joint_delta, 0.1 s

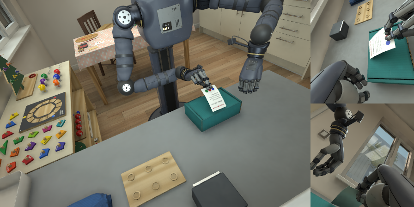R joints 24 22 -85 111 -78 -82 91, 452 9 907, 92 5 -39, 39 2 92, 0, tips 14 39 124, 23 50 125, 6 52 125, -10 42 59, -22 40 53. L joints 76 45 -85 101 79 -62 2, 523 142 894, -12 17 -98, -57 79 21, 11, tips 15 -34 125, 21 -59 125, 4 -59 126, -13 -60 121, -28 -62 109. Torso joints 686. Base. Camera 997 -373 1410, -74 17 -65, 36 92 -17

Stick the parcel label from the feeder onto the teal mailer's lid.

R487498492467479499533500t500504499i501503500m500498499r500499501l501500501 L497478497513477496539501t500500500i500500500m500500500r500500500 B500500500
